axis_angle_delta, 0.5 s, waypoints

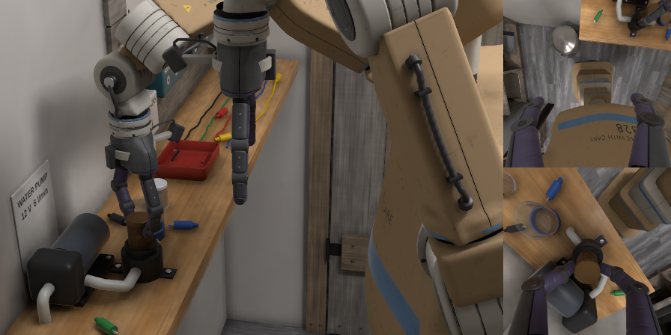R 451 -137 87, 0 0 -100, -67 75 0, 31, tips 0 -24 146, 0 24 146. L 278 59 285, 0 0 -100, 0 -100 0, 126, tips 0 75 146, 0 -74 147. Base. Camera 210 928 707, 6 -89 -44, -100 -6 -1

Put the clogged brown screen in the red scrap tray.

right position: -0.8 -7.6 2.6; rotation: 0.00 -0.01 -1.00 14.8; gripper: 1.6; thumb: 0.0 1.1 -0.4; index: 0.0 -1.6 -0.5
left position: 0.0 0.0 0.0; rotation: 0.00 -1.00 0.02 0.1
base: 0.0 0.0 0.0
